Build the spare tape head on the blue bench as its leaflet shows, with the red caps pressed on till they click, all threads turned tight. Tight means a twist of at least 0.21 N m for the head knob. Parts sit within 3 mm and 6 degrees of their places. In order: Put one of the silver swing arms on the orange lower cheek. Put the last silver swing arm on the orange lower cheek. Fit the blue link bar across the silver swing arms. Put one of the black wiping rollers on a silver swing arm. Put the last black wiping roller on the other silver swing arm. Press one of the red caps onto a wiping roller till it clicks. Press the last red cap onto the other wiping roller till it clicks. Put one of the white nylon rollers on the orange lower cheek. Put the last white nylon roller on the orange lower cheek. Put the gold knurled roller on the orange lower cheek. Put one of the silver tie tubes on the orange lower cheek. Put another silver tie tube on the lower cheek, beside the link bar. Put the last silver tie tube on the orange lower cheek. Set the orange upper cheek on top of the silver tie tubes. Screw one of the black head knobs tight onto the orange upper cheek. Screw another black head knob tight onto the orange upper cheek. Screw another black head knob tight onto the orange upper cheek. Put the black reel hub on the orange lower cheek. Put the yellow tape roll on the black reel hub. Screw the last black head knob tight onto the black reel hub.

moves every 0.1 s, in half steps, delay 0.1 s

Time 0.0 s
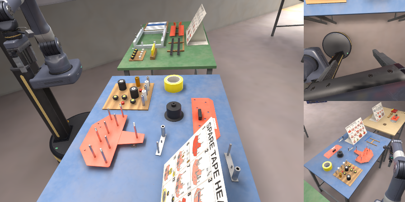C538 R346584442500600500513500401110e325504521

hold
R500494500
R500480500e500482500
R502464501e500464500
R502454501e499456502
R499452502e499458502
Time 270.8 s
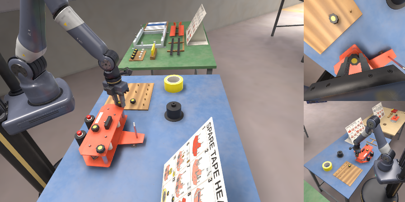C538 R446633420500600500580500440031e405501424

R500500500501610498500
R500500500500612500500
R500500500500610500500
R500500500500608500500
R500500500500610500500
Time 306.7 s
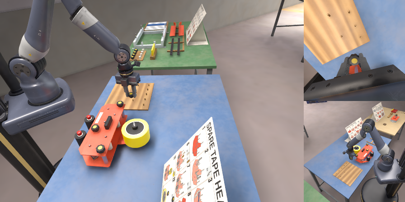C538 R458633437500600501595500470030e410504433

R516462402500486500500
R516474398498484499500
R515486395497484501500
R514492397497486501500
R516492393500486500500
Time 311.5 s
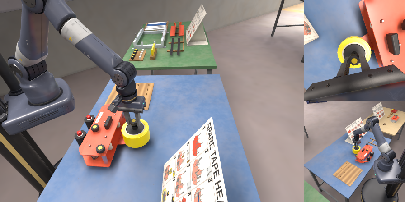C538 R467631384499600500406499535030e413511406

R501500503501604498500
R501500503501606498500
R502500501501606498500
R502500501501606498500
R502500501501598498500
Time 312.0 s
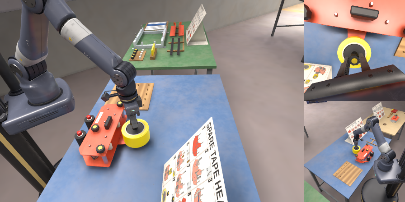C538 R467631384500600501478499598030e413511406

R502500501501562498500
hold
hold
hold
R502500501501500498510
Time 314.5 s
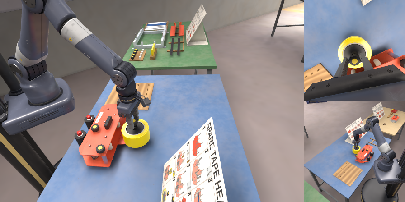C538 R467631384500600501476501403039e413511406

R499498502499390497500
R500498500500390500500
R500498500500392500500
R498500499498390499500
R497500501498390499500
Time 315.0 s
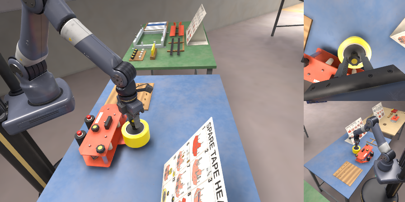C538 R467631384500600501572501431039e413511406

R499498502500390500500
R499498502500390500500
R498500499498392499500
R498500499499390497500
R499498502501416498500
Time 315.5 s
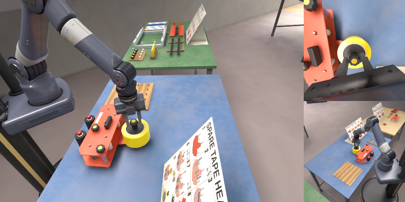C538 R467631384500600501596500527039e413511406

R499498502500460500500
hold
hold
R498500499500500500461
hold
hold
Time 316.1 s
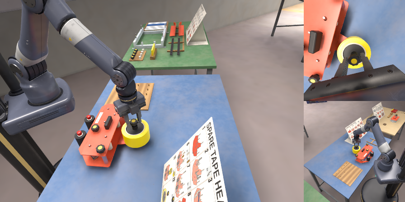C538 R467631384500600501585499553039e413511406

hold
hold
hold
R499498502500526500500
R499498502500570500500
R499498502500598500500
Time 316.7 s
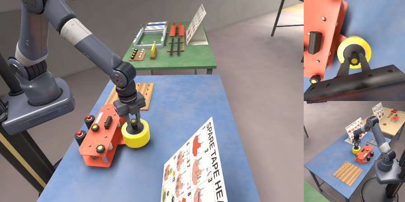C538 R467631384500600501589500546031e413511406

R499498502500606500500
R499498502500610500500
R499498502502610501500
R499498502502610501500
R499498502502610501500
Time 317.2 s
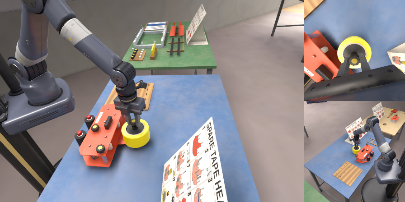C538 R467631384500600501587500451031e413511406

R499498502502610501500
R499498502502608501500
R499498502502608501500
R499498502502610501500
R499498502502610501500
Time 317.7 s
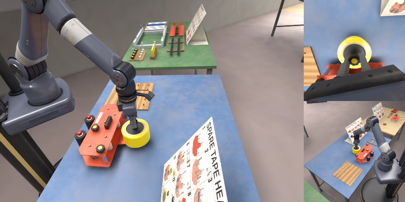C538 R467631384500600500501500400031e413511406

R499498502503610499500
R499498502503608499500
R499498502503608499500
R499498502503610499500
R499498502503610499500
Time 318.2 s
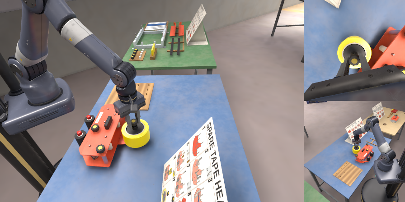C538 R467631384500600500414500448031e413511406

R499498502501610498500
R499498502500610500500
R499498502500610500500
R499498502501608498500
R499498502500610500500
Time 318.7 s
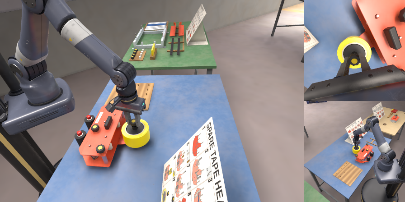C538 R467631384500600501412500548031e413511406

R499498502500610500500
R499498502500608500500
R499498502500610500500
R499498502500586500500
R499498502500540500500
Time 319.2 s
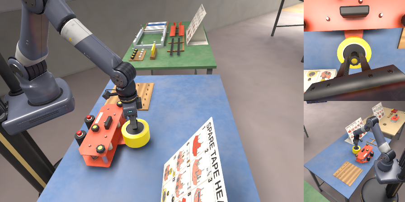C538 R467631384500600500498500600031e413511406

hold
hold
R499498502500500500510
R499498502500500500508
hold
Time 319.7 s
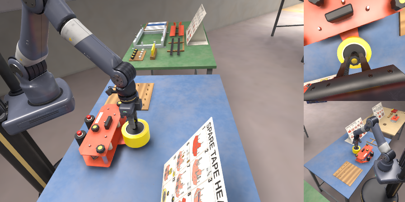C538 R467631384500600500516500599032e413511406

hold
R500500500500492500500
R500500500501454498500
R497498501501412498500
R497498501500394500500
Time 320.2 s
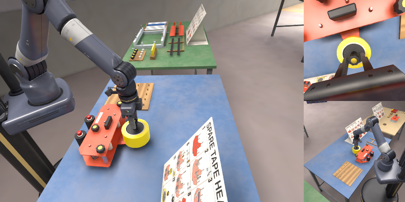C538 R467632384501600501501499600039e413511406

R498498499500390500500
R500500500500390500500
R500500500498392499500
R499500502498390499500
R497498501500390500500
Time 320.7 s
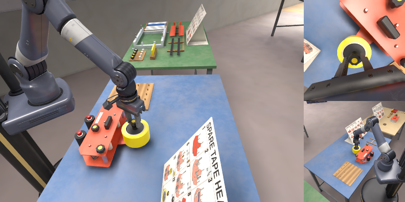C538 R467631384500600501415500552039e413511406

R497498501500390500500
R498498499500390500500
R500500500500390500500
R500500500501388498500
R499498502501390498500
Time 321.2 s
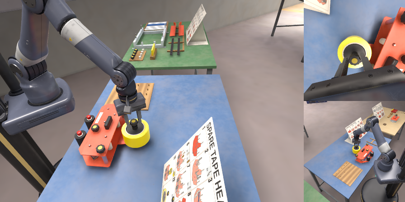C538 R467631384500600501412500452039e413511406

R497498501498390499500
R497500501498390499500
R498500499500390500500
R500498500500390500500
R499498502498392499500
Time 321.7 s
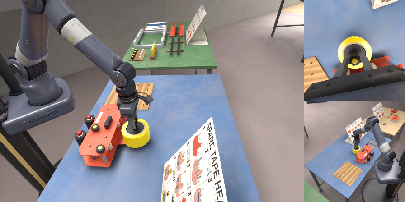C538 R467632384500600501497501400039e413511406

R499498502498390499500
R498500499500388500500
R498500499500390500500
R497498501500390500500
R499498502498390499500
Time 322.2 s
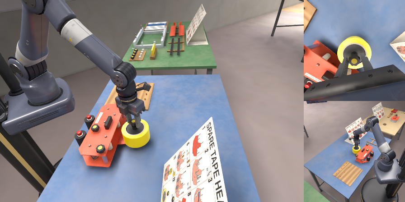C538 R467632384500600501585500447039e413511406

R500498500499390497500
R500500500501392498500
R498500499500400500500
R497498501500436500500
R499498502
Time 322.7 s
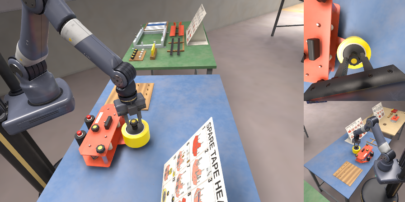C538 R467632384500600501590499544039e413511406

hold
R500500500498500499461
hold
R497498501
hold
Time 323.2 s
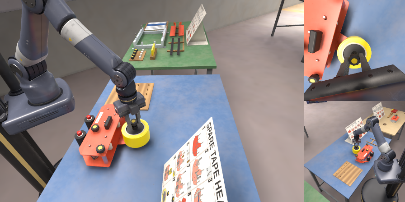C538 R467631384500600501584499554031e413511406

R499498502500508500500
R499498502500546500500
R499498502500588500500
R499498502502606501500
R499498502502610501500
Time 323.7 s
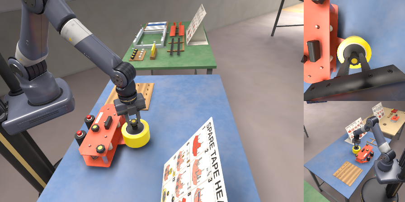C538 R467631384500600500598500522031e413511406

R499498502500610500500
R499498502500608500500
R501498503502608501500
R501498503502610501500
R501498503502612501500
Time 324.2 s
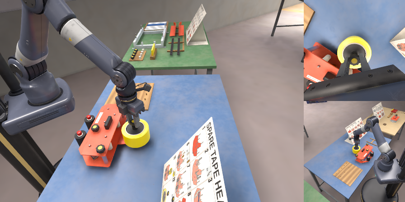C538 R467632384500600500568500427031e413511406

R501498503502610501500
R501498503503610499500
R501498503503608499500
R501498503503608499500
R501498503503610499500
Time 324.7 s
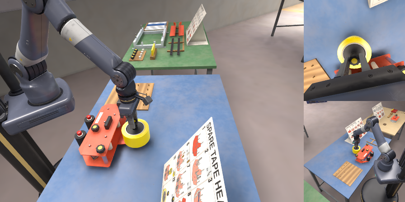C538 R467632384500600500471500404031e413511406

R501498503503610499500
R499498502503610499500
R500498500501612498500
R500498500501610498500
R500498500501610498500
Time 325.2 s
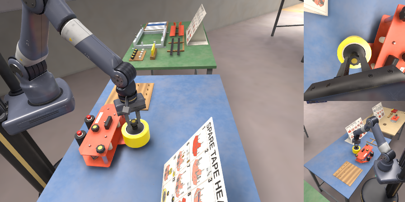C538 R467632384500600501403500477031e413511406

R499498502500612500500
R499498502500610500500
R499498502500610500500
R499498502500612500500
R499498502500612500500
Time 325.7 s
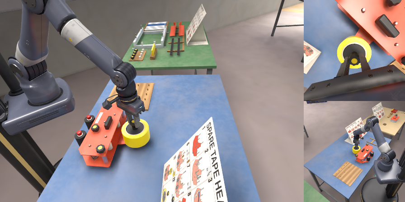C538 R467632384500600501431500572031e413511406

R499498502500608500500
R499498502500600500500
R499498502500564500500
R499498502500524500500
hold
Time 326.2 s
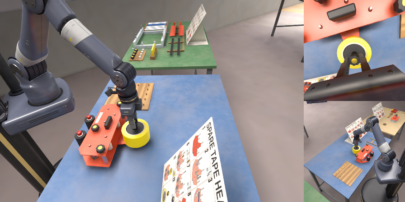C538 R467632384500600500513500599031e413511406

hold
R499498502500500500510
R499498502500500500508
hold
hold
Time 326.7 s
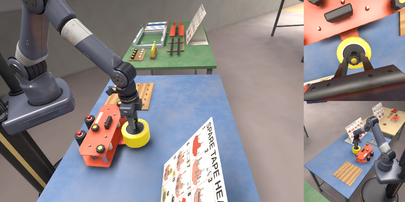C538 R467632384500600500516500599039e413511406

R498500499500490500500
R498500499500452500500
R499500502501412498500
R499498502501394498500
R498498499500392500500
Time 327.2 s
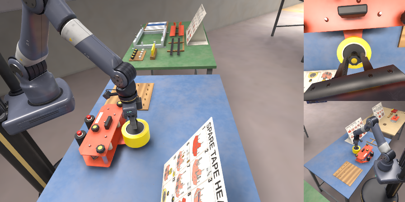C538 R467632384500600501480499598039e413511406

R498498499498390499500
R499500502498390499500
R499500502500392500500
R500500500500388500500
R498498499500392500500
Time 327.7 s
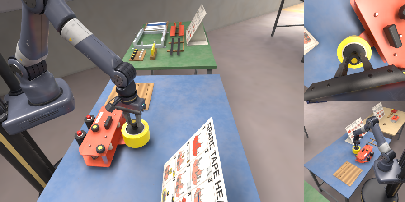C538 R467632384500600501405500532039e413511406

R497498501500392500500
R497498501500390500500
R499498502498390499500
R500500500499390497500
R500500500500392500500
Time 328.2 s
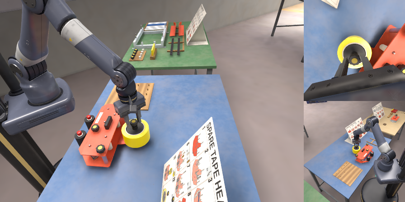C538 R467632384500600501425501434039e413511406

R498498499500390500500
R497498501500390500500
R497500501498392499500
R499500502498390499500
R500498500500388500500
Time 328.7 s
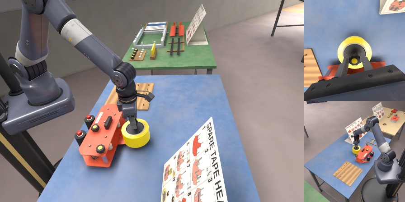C538 R467632384500600501517501402039e413511406

R500498500500390500500
R497500501500390500500
R497500501498390499500
R500498500498390499500
R500498500500390500500
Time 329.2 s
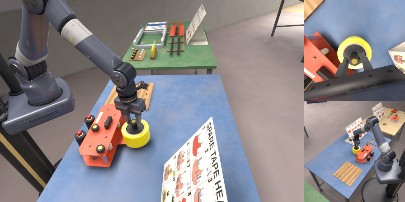C538 R467632384500600501594500466039e413511406

R497498501500392500500
R497500501501398498500
R500500500501438498500
R500498500500480500500
hold
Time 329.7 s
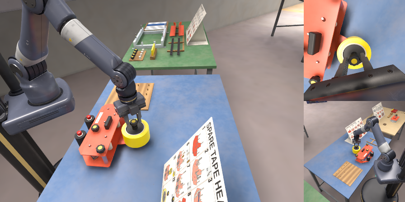C538 R467632384500600501585499553039e413511405

R497498501500500500461
hold
hold
hold
R500500500498508499500
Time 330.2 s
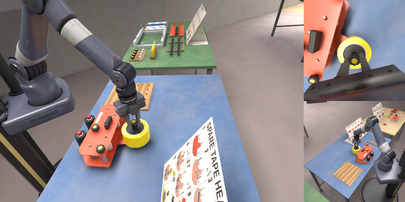C538 R467632384500600501584499554031e413511406

R500500500500546500500
R500500500500588500500
R500500500500606500500
R500500500500610500500
R500500500500608500500
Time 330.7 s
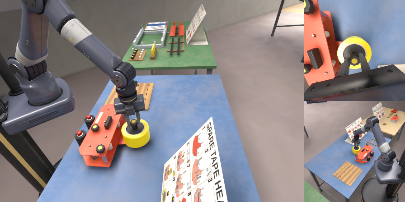C538 R467632384500600501600500501030e413511406

R499500502502610501500
R499500502502610501500
R499500502502612501500
R499500502502610501500
R499500502502610501500
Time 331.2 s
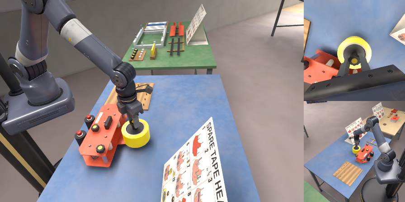C538 R467632384501600501552500415030e413511406

R499500502502608501500
R499500502502612501500
R499500502502610501500
R499500502503608499500
R499500502503608499500
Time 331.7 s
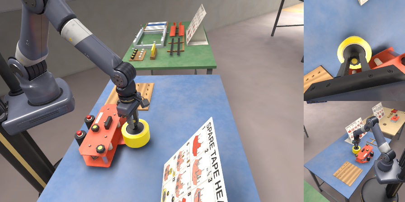C538 R467632384500600500451500413030e413511406

R499500502503610499500
R499500502503612499500
R499500502503608499500
R499500502501610498500
R501500503500610500500
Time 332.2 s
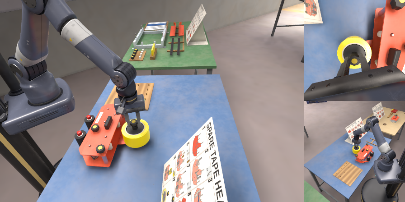C538 R467632384500600501400500497030e413511406

R501500503500608500500
R501500503500610500500
R501500503500610500500
R501500503500608500500
R501500503502608501500
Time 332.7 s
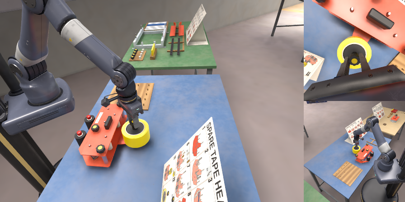C538 R467632384500600500448500586030e413511406

R501500503502602501500
R501500503500564500500
R501500503500524500500
hold
hold
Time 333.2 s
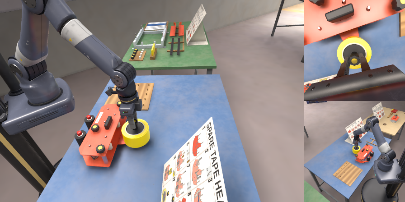C538 R467632384500600500515500599030e413511406

R499500502500500500500
hold
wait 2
R499500502500498500510
R499500502500498500509
hold
